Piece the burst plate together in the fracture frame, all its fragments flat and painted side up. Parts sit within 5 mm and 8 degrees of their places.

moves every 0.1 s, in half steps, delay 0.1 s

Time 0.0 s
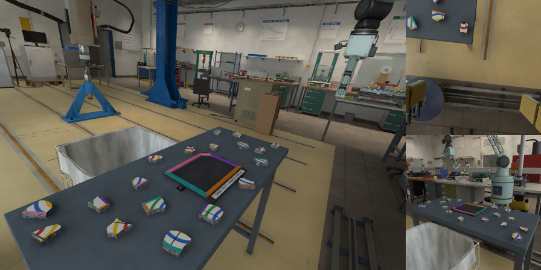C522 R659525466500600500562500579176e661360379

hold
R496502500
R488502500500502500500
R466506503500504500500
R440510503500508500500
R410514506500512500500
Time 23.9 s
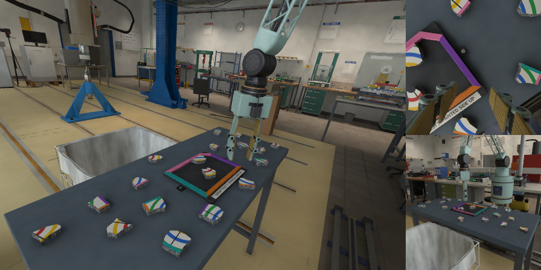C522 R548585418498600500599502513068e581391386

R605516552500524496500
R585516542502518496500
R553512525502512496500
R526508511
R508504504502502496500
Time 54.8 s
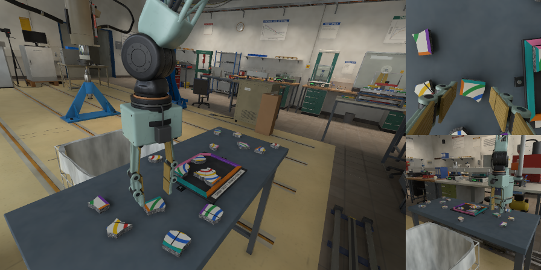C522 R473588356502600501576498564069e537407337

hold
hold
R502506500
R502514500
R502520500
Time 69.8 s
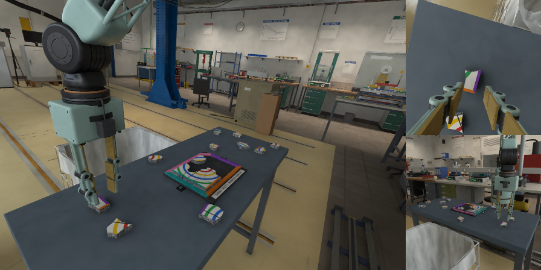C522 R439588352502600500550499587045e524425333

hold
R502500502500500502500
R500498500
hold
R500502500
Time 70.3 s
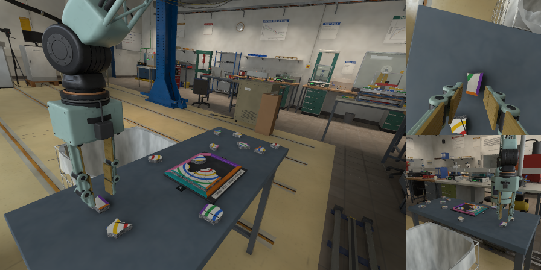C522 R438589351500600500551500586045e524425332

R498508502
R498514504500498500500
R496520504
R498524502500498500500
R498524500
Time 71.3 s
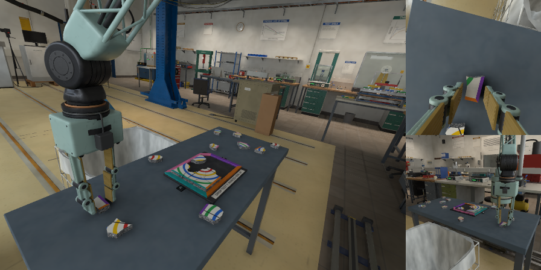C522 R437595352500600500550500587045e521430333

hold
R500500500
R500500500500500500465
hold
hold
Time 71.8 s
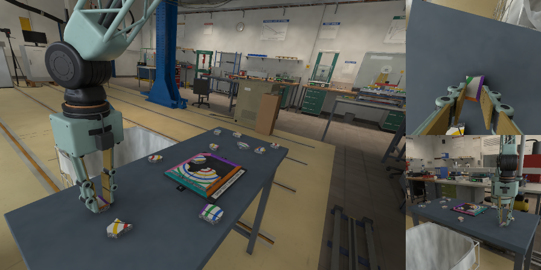C522 R437595352500600500550500587030e521430333

hold
R500494500
R500482500
R500464502
R504452504
R518458512
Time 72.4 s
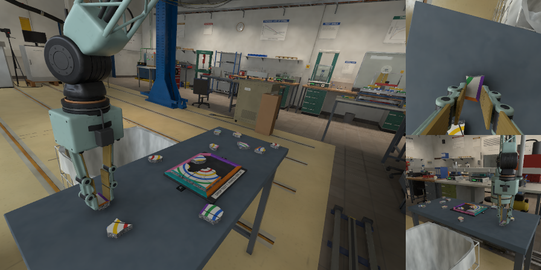C522 R438592352500600500550500587030e523427333

R537472523
R565488543
R589494560
R608498572
R614498573
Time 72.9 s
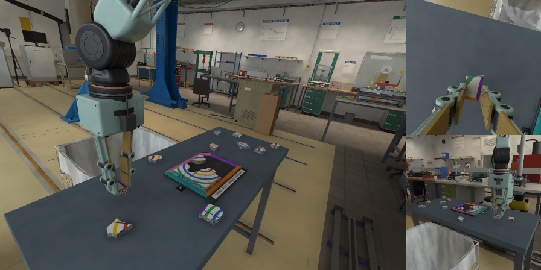C522 R451585361499600501550500587030e531416339

R618498575
R618498575
R616500575
R616500575
R616498575
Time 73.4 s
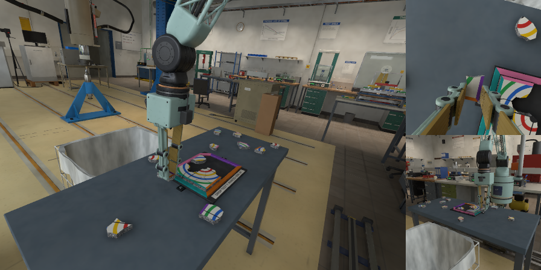C522 R482586381498600500550501587030e545404354

R616498575
R616500575
R616500575500502496500
R616504575
R612504573
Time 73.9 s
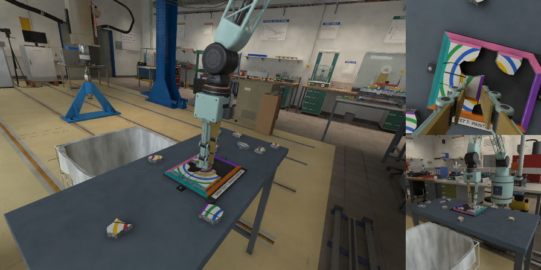C522 R513585401498600499550501586030e561397371

R597506564
R577510552
R549508533
R522504515
R508502506
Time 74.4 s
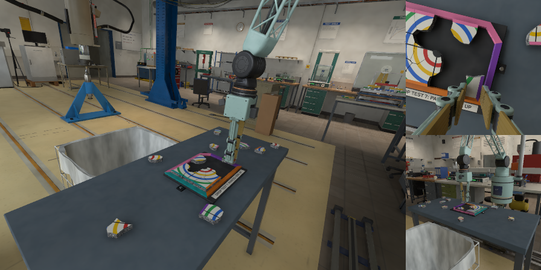C522 R536587417498600499551502586030e574395384

hold
R498500500
hold
hold
R498502500500502500500
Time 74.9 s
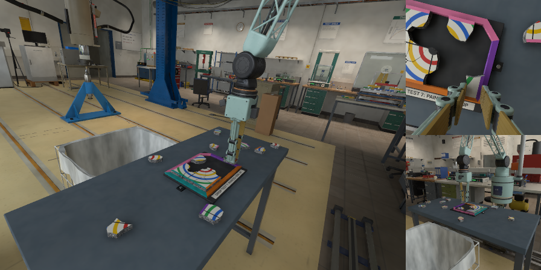C522 R537588417500600500551500586030e573396384

R498506500
R500512500500502500500
R500514500
R500512500
R500512500
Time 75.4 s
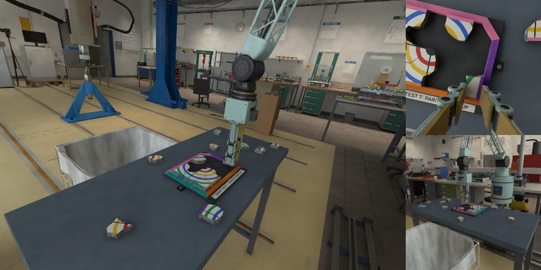C522 R537590417500600500552500585030e572397385

R500512500
R500510500
R500506500
R500504500500500500510
R500504500500500500505
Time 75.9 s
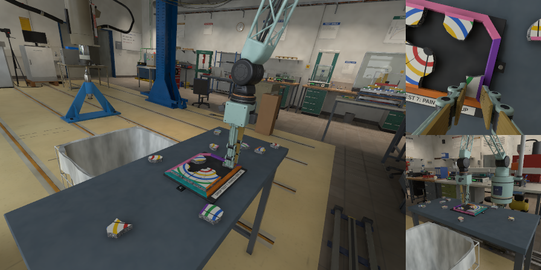C522 R537593417500600500552500585030e571400387

hold
hold
hold
hold
R500488500
R500478502
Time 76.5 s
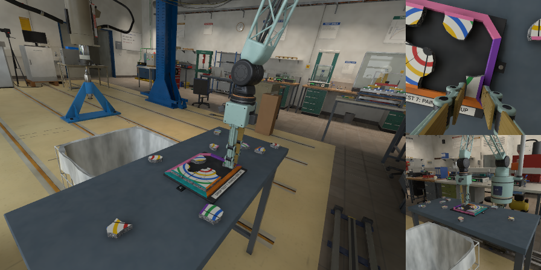C522 R537593417500600500552500585035e571400387

R506464504500496500500
R512460512500490500520
R531468531500474500500
R549486551500456500500
R564500567500444500500
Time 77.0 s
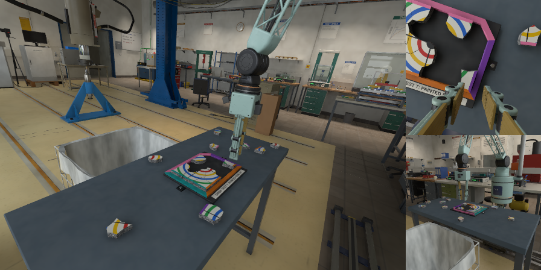C522 R542585422500600500539500592046e577394385

R572500572500440498500
R576500576500438498500
R574502576502436498500
R576502576502434500500
R576504574502434498500
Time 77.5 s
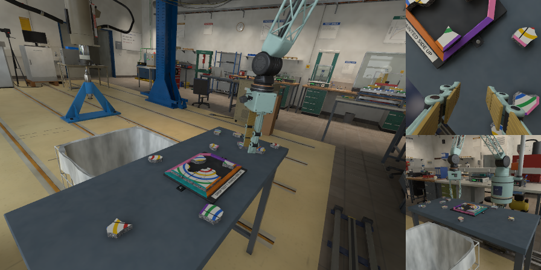C522 R561585442499600499482501598055e591394399

R576510576502436498500
R568514570504442498500
R561516563504448498500
R541512543504464498500
R520508522502480498500
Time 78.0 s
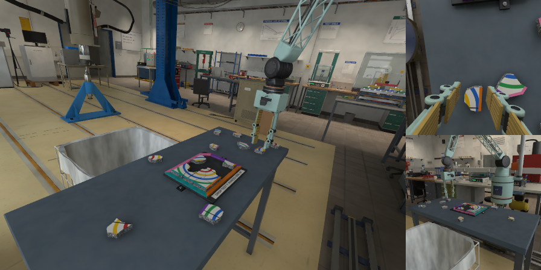C522 R579588461499600499434500575055e605398412

R508504508
hold
hold
hold
R498506498
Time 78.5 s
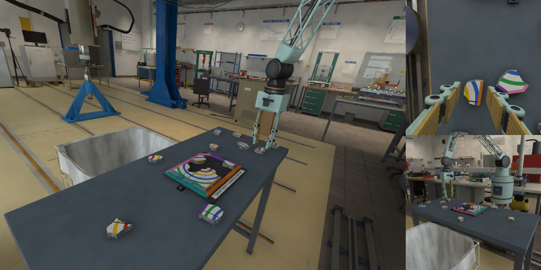C522 R581589462500600499430500572055e606400414

R498514498
R498522498
R500524500
R500520500
R500518500
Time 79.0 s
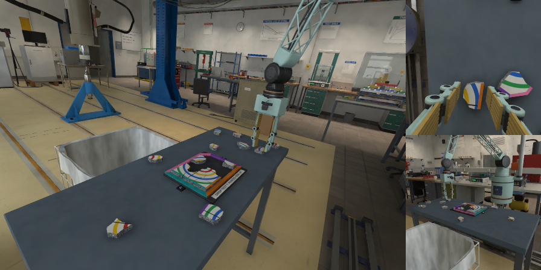C522 R581593462500600500430500572055e605402415

R500510500
R500506500502500500460
R500502500502500500460
R500500500500500500460
R500500500
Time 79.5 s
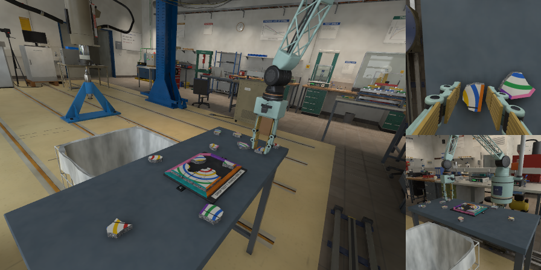C522 R580595462500600500430500572051e604404416

R500500500500500500460
R500500500500500500490
R500498500500500500490
R500492500500500500490
R500482500
R500464500
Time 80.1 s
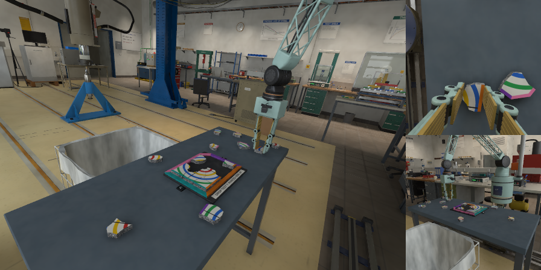C522 R581595462500600500430500572040e604404416

R498452498500504500500
R490456488500516500500
R480472478500530500500
R467490465500550500500
R457496455498564500500
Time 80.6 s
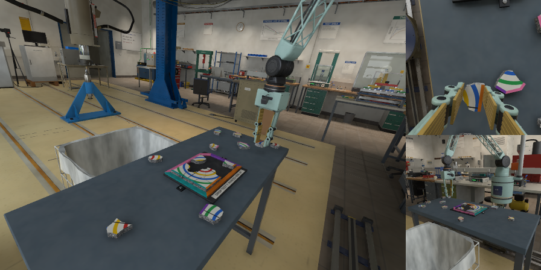C522 R578585460500600501439499579040e605397410

R453498453498570500500
R455500451498570500500
R457500451500570500500
R455500451500570502500
R455498453498570502500
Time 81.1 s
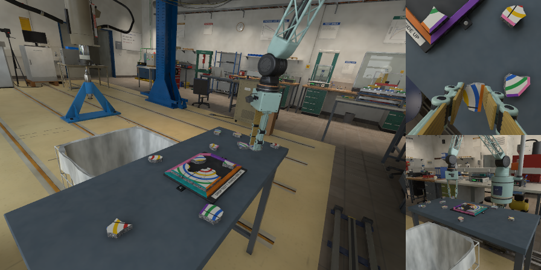C522 R567585447501600501499499600040e595395403

R457498453498570502500
R455498451498570502500
R455498451498570502500
R455498453498570500500
R455500453498570500500
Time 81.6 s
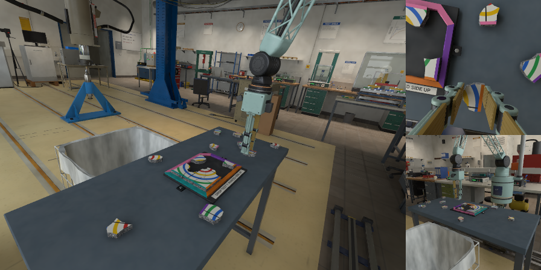C522 R555585434500600501561499580040e587394394

R455500451498570502500
R457498451498570502500
R457498451498570502500
R455498453498570500500
R455500453498570500500
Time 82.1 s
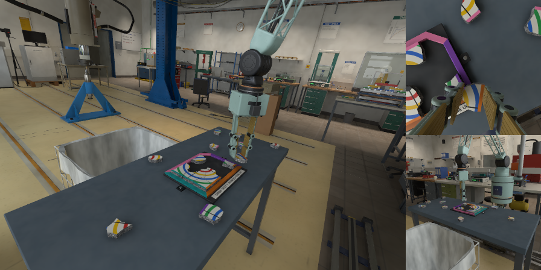C522 R543585421500600500597500525040e578393386

R457502453500570502500
R457504453500570502500
R459506453498566502500
R459508457498562502500
R471508469498546502500
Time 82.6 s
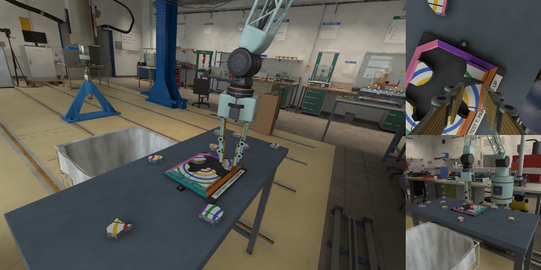C522 R531586408501600501592500461040e569394377

R484504482498526500500
R494500494498510502500
hold
hold
hold
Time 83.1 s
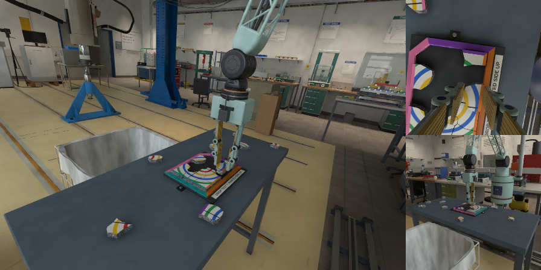C522 R526587404500600500581500441040e566395374

R500504500
R500508500
R498510500
R500512498
R498512498
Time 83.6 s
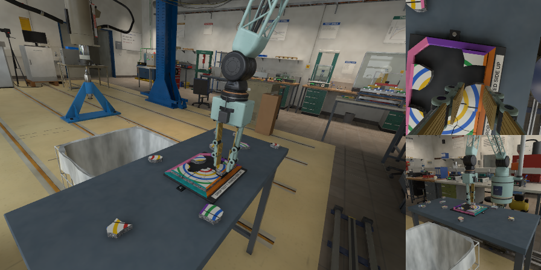C522 R526589404500600500581500441040e565396375

R496512498
R498510498
R500510500
R500508500
R500506500500502500510
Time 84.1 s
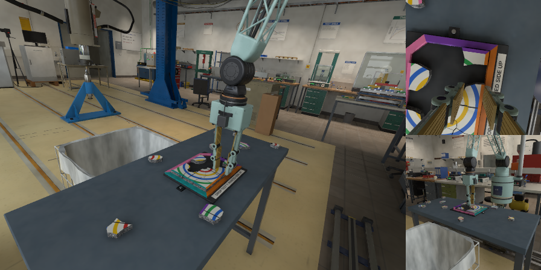C522 R526593403500600500581500441040e563399376

R500502500500502500505
R500500500500500500500
hold
hold
hold
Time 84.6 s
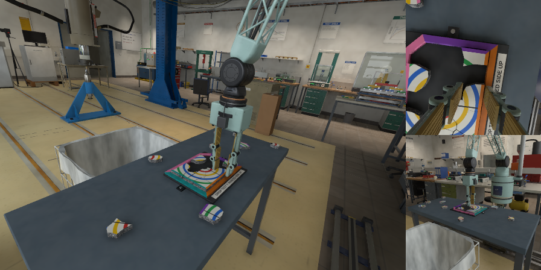C522 R526593403500600500580500441045e562400376

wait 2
R500490500
R500478500
R504464506500502500500
R508460516500504500528
R521470542500512500500
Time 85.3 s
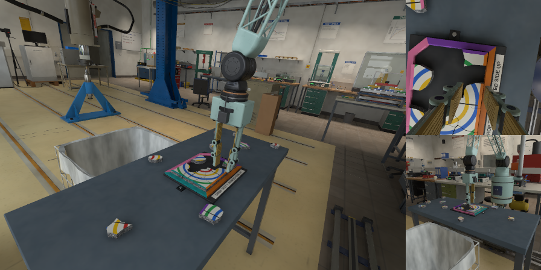C522 R526588404500600500580500440045e565396375

R534486567500520498500
R546498597498528498500
R555500611500532500500
R561502619500534500500
R561502621502534500500
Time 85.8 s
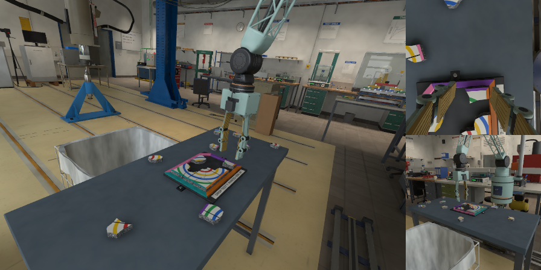C522 R537585427500600499564499423073e575395386

R561500623504534498500
R561500621504534498500
R561506619504536498500
R561512617504534498500
R550516603504530500500
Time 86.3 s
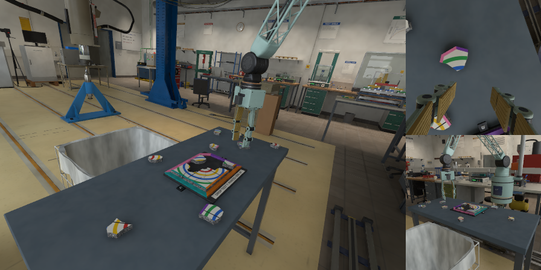C522 R554586459500600498536498407073e589401405

R542518583504524500500
R527514551506516498500
R513506526
R502502508
R500502502
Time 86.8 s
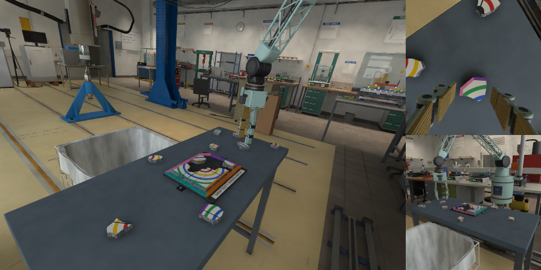C522 R561588475500600499521499402073e597408416

R498500500502500500500
R498500500
hold
hold
R500506498500504500500
R498514498500506500500
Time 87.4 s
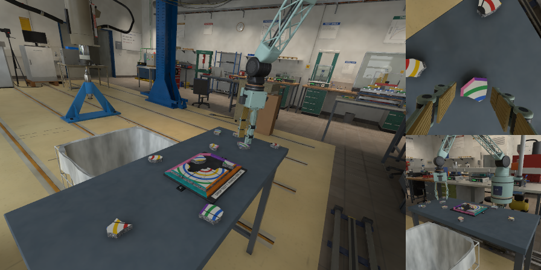C522 R561589475500600500521500402073e596408415

R498522498500504500500
R498522500500504500500
R500520500
R500518500
R502512500
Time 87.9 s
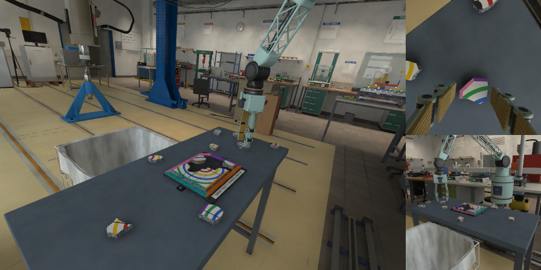C522 R561593474500600500517500401073e595411417

R500506500500500500460
R500502500500500500460
R500500500500500500460
R500498500500500500460
R500498500500500500490
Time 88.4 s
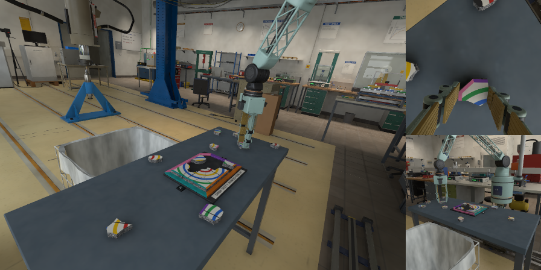C522 R561595474500600500517500401058e594413418

R500498500500500500490
R500498500500500500490
R500492500
R500480500
R500462498
R496452496500498500500
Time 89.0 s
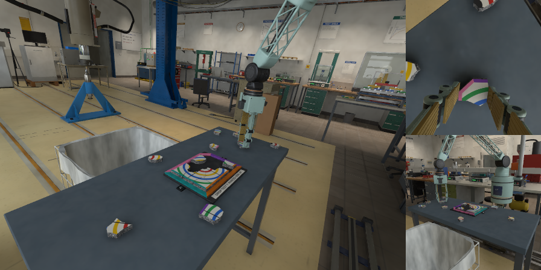C522 R561594474500600500517500401058e595411417

R486458488500494500500
R471472477500488498500
R449488455500480498500
R429496438500474500500
R416498426500468500500
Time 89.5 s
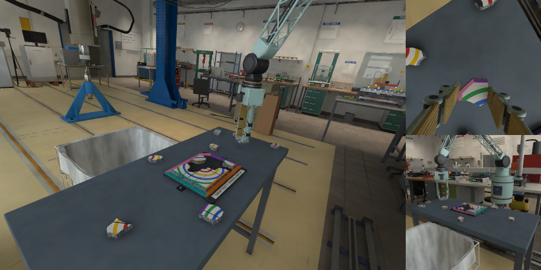C522 R555585469500600500526500403058e593405411

R412498424498466500500
R410498424498466502500
R410500422498466502500
R412502422498466502500
R414504424498466502500
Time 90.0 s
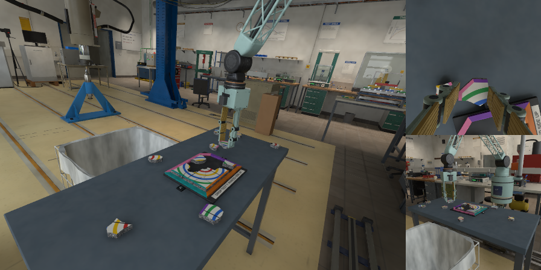C522 R532585448501600501554500416058e576404397

R425508436498470502500
R439508447498478502500
R461506467496486502500
R482502484
R496500496498498504500
